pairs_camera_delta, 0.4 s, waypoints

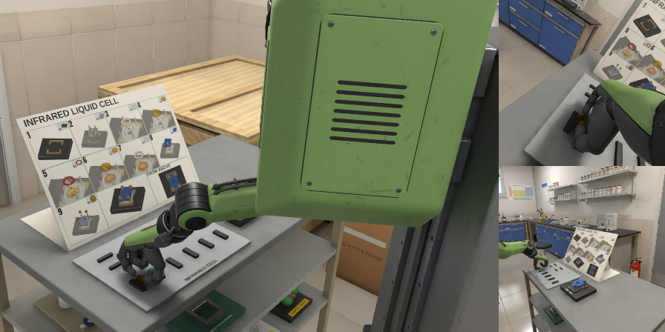R -218 228 1010, -12 93 35, -85 -28 45, 12, tips 17 27 107, 17 66 108, 7 43 74, -10 40 66. Base. Camera 658, 7 -90 -42

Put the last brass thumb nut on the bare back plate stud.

position x=-1 y=+5 z=+3 rotation rx=+0.0 ry=-0.1 rz=+0.0 grip=+1 thumb thumb_x=+0 thumb_y=+0 thumb_z=+0 index index_x=+0 index_y=+0 index_z=+0 middle middle_x=+0 middle_y=+1 middle_z=-1 ring ring_x=+0 ring_y=+0 ring_z=+0 | base forward=+0 left=+0 turn_left=+0.0
